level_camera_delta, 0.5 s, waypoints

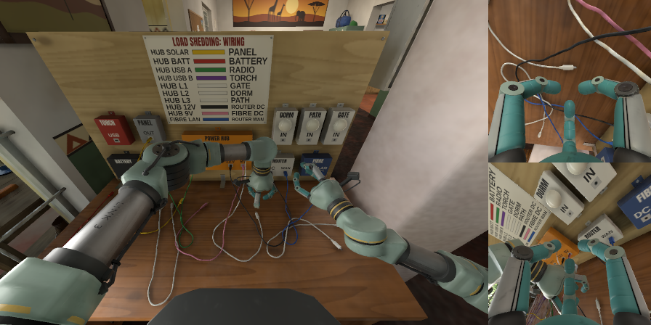R 202 352 429, -31 0 95, 16 99 6, 32, tips 0 -24 147, 21 12 147, -21 12 147. L 60 508 438, 0 100 -1, -70 0 72, 30, tips 0 23 132, 20 -11 133, -19 -11 133. Base. Head 0 36. Camera 609, 0 59 81, 100 0 0

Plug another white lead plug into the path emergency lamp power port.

R499500500500500500499t500500500i500500500m500500500 L503555500501500500501t500500501i500500500m499500500 B500500500
